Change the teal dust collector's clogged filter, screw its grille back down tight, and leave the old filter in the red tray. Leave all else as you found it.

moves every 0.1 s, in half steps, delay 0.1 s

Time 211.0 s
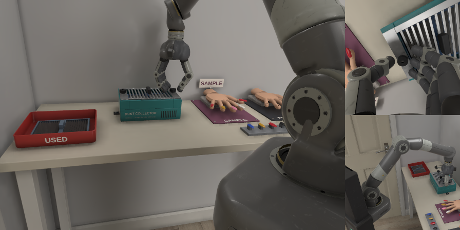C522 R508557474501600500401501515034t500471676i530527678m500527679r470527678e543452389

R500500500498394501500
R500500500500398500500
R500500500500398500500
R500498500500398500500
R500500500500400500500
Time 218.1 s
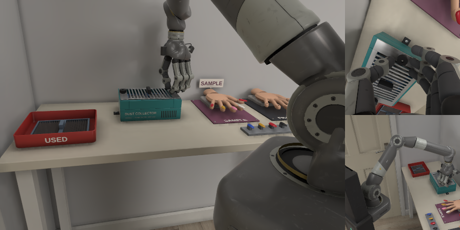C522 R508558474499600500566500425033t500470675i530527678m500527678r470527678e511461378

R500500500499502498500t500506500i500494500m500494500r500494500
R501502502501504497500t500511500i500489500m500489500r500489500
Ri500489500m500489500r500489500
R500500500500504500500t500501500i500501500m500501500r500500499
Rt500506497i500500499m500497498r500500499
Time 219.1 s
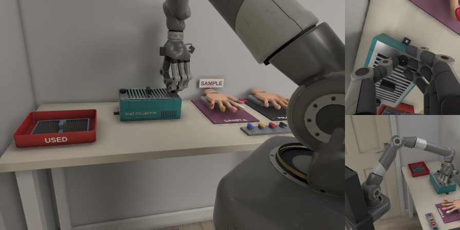C522 R508558474500600500562500421020t500480674i530514675m500523678r470513675e510462378

R502500496500536500500i500497499m500485496r500497500
R502500496500536500500
R501502497497536499500t500515494i500498500m500484495r500498500
R501504497497538499500t500513495i500499500m500485495r500499500
R501504497500538500500t500508498i500502501m500487496r500502501
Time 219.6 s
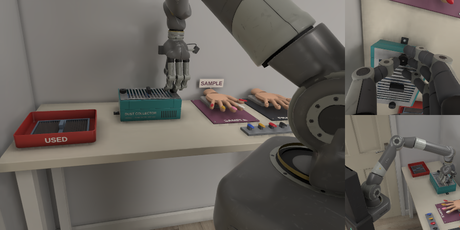C522 R508557474500600500531500405016t500482673i530510674m500522678r470509674e506465378

R499504496500538500500t500504500i500504502m500489497r500504502
R501506497498538501500t500500501i500506502m500491497r500506502
R502506499497538499500t500499501i500506502m500493498r500506502
R502506499499538498500
R502506499500534500500
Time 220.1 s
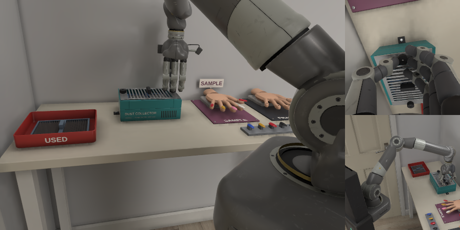C522 R508557474500600500500500400018t500480675i530515676m500521678r470514676e503467377

R500506500500520500500
hold
hold
R502504499m500496499
R502502499498494501500t500501500m500499500
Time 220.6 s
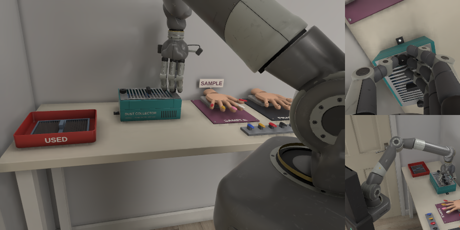C522 R508557474500600500484500401019t500479675i530517677m500521678r470516677e501469377

R502502499500476500500t500499500i500501500m500501500r500501500
R502502499499458498500t500498500i500502500m500502500r500502500
R502502499499432498500t500496500i500504500m500503500r500504500
R500504500500408500500t500495500i500505500m500505500r500505500
R499500498500400500500t500493500i500507501m500505500r500508501
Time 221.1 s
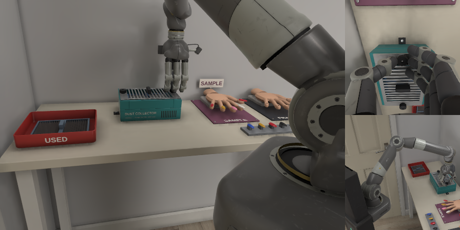C522 R509557474501600500526500404024t500476676i530519677m500523678r470519677e505466377

R500498500500400500500t500494500i500506501m500503500
R500500500500398500500t500497500i500505501
R500500500498398501500r500503500
R500498500498400501500
R500498500501400502500r500501500
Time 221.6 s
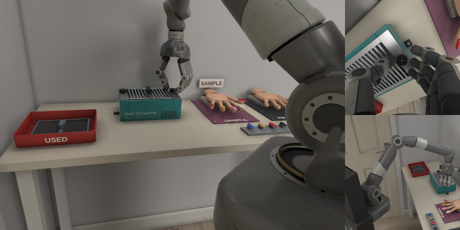C522 R508558473501600500595499468033t500470676i530526678m500527678r470526678e515459380

R500500500501398502500t500501500
R500500500500398500500
R500500500500400500500
R500498500500400500500
R502500499500400500500
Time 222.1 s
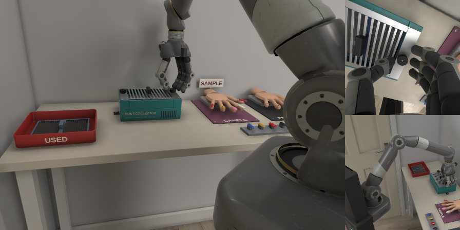C522 R509557474500600500573499569033t500471676i530527678m500527678r470527678e526454382

R500500500498398501500
R500500500498398501500
R500500500500400500500
R500500500500400500500
R500500500500406500500
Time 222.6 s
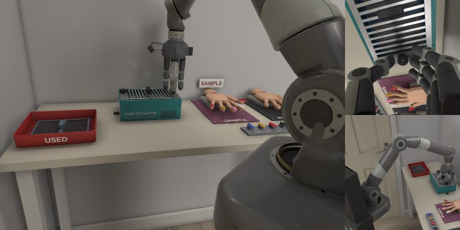C522 R508557474500600500493500600033t500471676i530527678m500527678r470527678e532452384

R500500500500442500500
hold
hold
hold
R500500500498502501500t500504500i500496500m500495500r500496500
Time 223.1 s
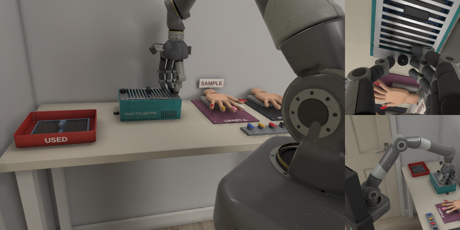C522 R508557474500600500459500591033t500471676i530527678m500527678r470527678e535452386

R500500500498504501500i500495500r500495500
R500500500500504500500t500505500i500495500m500495500
R500500500500504500500t500504500i500495500m500494500r500495500
R500500500500508500500t500504500i500495500m500499500r500495500
R500500500500512500500t500504500m500500499
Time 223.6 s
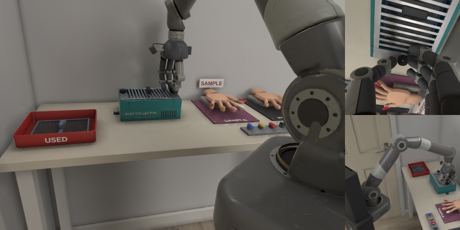C522 R508557474500600500463500593023t500476676i530520678m500522679r470520678e535452386

R500500500500528500500t500502500i500499500m500497499r500500499
R500500500500548500500t500505498i500499499m500494498r500499499
R500500500500572500500t500509496i500497498m500491497r500497498
R500500500500592500500t500510496i500496498
R500500500502598499500i500496499m500491498r500496499
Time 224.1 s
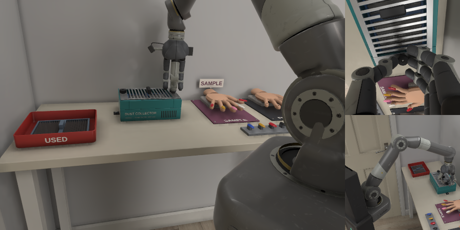C522 R508557473499600500508500600020t500479675i530517677m500522678r470517677e533452385

R500502500502598499500m500491498
R498502501500600500500t500505499i500500501m500493499r500500501
R499504503500600500500t500500501i500503501m500495499r500503501
R500506500500600500500t500499501
R500506500500600500500
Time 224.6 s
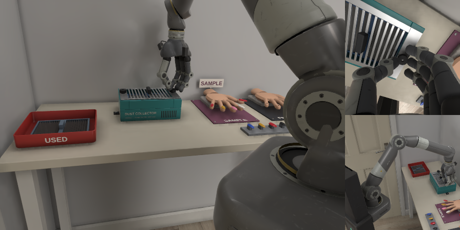C522 R508557473499600500586500551016t500481675i530515677m500520678r470516677e525454382

R500506500500598500500
R500506500499598498500
R500506500499600498500
R500506500499600498500t500502499r500499500
R502506499500600500500
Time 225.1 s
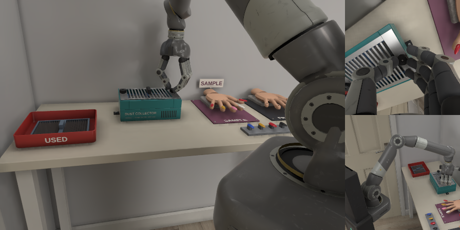C522 R508557474500600500591500459018t500479675i530517677m500520678r470518677e516458380

R500506500500600500500
R500506500499600498500
R500506500499600498500
R500506500500600500500
R500506500500592500500
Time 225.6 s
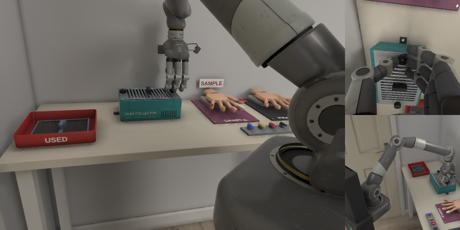C522 R508557474500600500518500402017t500480675i530517677m500520678r470517677e506464377

R499506498500556500500
hold
R503504501497502499500
hold
hold
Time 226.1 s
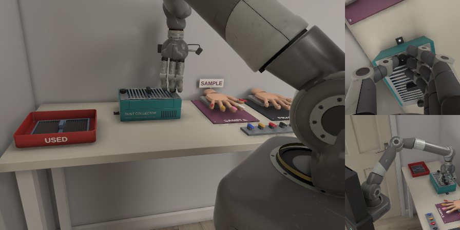C522 R508557474501600500483500401017t500480674i530517677m500520678r470517677e502469377

R500500500500500500500
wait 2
Rt500502500
Rm500496499
R500504500500498500500t500501500m500498500
R502506499500494500500t500499500m500501500
R502506499500478500500t500498500i500502500m500502500r500502500
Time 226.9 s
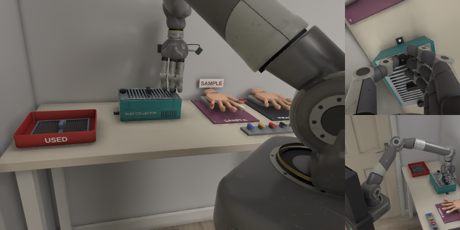C522 R508557474501600500485500401018t500480675i530517677m500521678r470517677e502468377

R502506499500462500500t500496500i500504500m500503500r500504500
R502504499500442500500t500495500i500505500m500504500r500505500
R499504498500422500500t500492501i500508501m500506500r500507501
R500502500500412500500t500492501m500504500r500506501
R500500500500412500500r500505501
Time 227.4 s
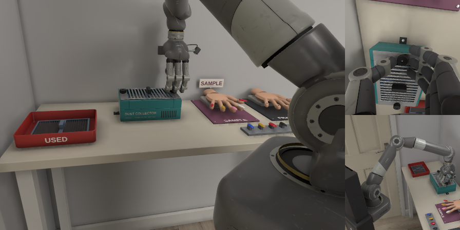C522 R508558473501600500536500407029t500474675i530523678m500526678r470523677e506464377

R500498500500442500500t500498500
R500500500500478500500
Rt500501500i500501500
R500500500
Ri500497500m500496500r500498500
R500500500500502500500t500509501i500489500m500488500r500489500
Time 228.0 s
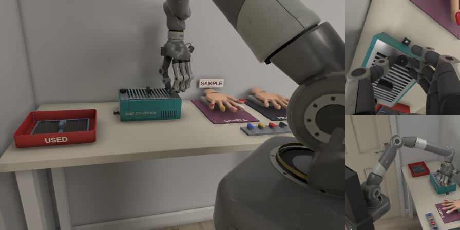C522 R508558474500600500567500425033t500471675i530526678m500527678r470526678e511461378

R501502502498504501500t500511501i500488500m500488500r500488500
Rt500511500i500495500m500494499r500495500
R498500501500502500500t500501500i500499500r500499500
R500502500500504500500t500506497i500498499m500492497r500498499
R500502500500504500500t500514494i500493497m500487496r500493497
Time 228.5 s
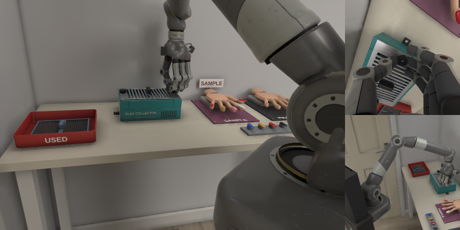C522 R508558474500600500565500424022t500477677i530517678m500522679r470518678e511461379

R500500500500504500500t500521491i500489496m500484495r500490496
R500500500500504500500i500492497
R502500499500514500500i500494498m500482494r500495498
R502500496500528500500m500481493r500497499
R502502496500536500500r500498500
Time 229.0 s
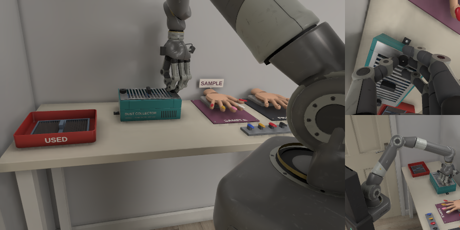C522 R508558474500600500560500420020t500480675i530507675m500522679r470508674e510462379

R502502499500538500500m500480493
R502500499500536500500
R501502497499536498500
R499502496497538499500
R499504496498538501500
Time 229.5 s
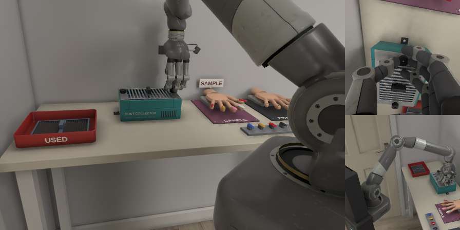C522 R508557474500600501526500403017t500482674i530506674m500522679r470506674e506465378

R501506497500538500500t500511497i500502501m500482494r500502501
R498506497498538501500t500506499i500504502m500483495r500504502
R495508496497536499500t500503500m500488497
R496510501497536499500t500499501i500504502m500491498r500504502
R496510501498524501500t500496502i500505502m500494498r500505502
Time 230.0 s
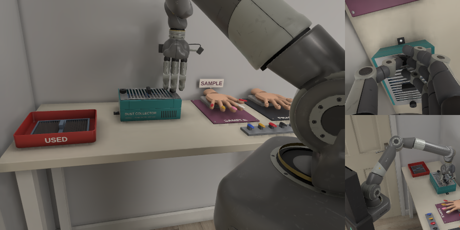C522 R509557474500600501491501400009t500488672i530509676m500519679r470509676e502468377

R498512501500510500500r500504501
hold
Rt500496502m500494498
R499502503500500500500
hold
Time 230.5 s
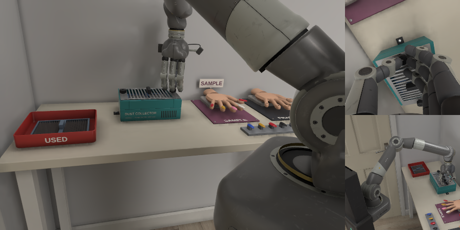C522 R509557473500600501484501401009t500487672i530513677m500519679r470514677e502468376

Rt500497502i500499500m500493498r500499500
hold
R500500500
hold
Rt500499501i500499500m500494499r500499500
hold
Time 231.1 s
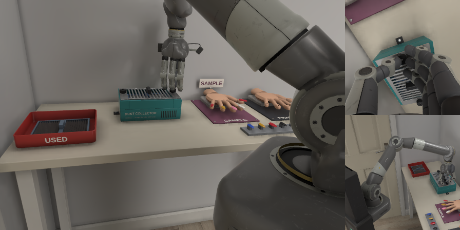C522 R508556473500600501484501401007t500485674i530512677m500516679r470512677e502468376

hold
R500500500i500499500m500494499r500499500
hold
Rt500501500i500499500r500499500
Rt500502500i500501500m500497498
R501504502t500501500i500503500m500499498r500502500
R501510504500498500500t500483504i500519504m500516502r500519504
R501516504t500458504i500537504m500540503r500539504
R499516503497500499500t500449504i500554500m500549501r500554500
R499508503t500453500
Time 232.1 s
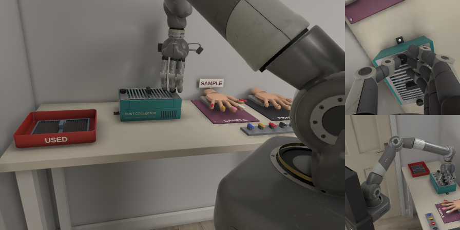C522 R508557473500600501484501401029t500476677i530527681m500529681r470528681e502468376

R500490500t500469496i500530496m500523497r500524497
R501470497504494502500t500483497m500514497r500511498
R501444494510470508500i500504499m500507498
R502428489517446510500m500503499
R502424477524432510500r500501500
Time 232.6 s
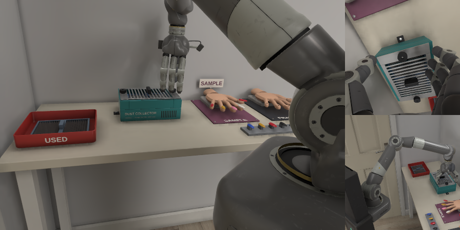C522 R508551473497600503494503400118t500429676i530571678m500570678r470570678e505464374

R498430468528424510500t500499500
R498442458529426507500
R498456451528432503500e574430421
R496466447529436500500
R496476447528442498500
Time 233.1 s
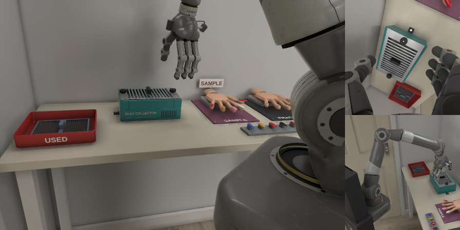C522 R508534464481596522557529423120t500427676i530571678m500570678r470571678e524441354

R499486448528448498500
R497492449529450497500
R495498453525456495500
R496506462521464495500
R498508479513480498500
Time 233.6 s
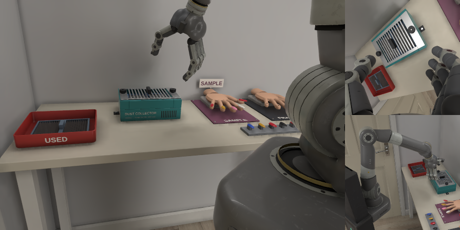C522 R506530449468588536587542475120t500427676i530571678m500570678r470571678e558428338

R500502493504494499500
hold
hold
R500500500
hold
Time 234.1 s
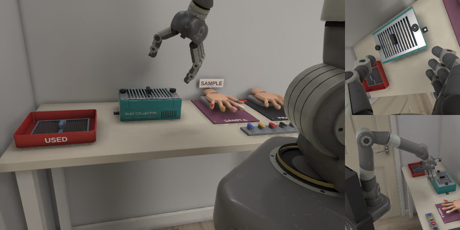C522 R506530448467587537589542482120t500427676i530571678m500570678r470571678e560428338

hold
hold
hold
hold
hold
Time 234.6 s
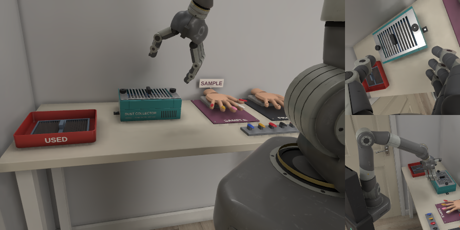C522 R506530448467587537589542481120t500427676i530571678m500570678r470571678e560428338

hold
hold
hold
hold
hold
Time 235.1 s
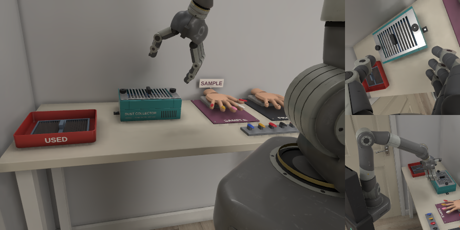C522 R506530448467587537589542481120t500427676i530571678m500570678r470571678e560428338

done
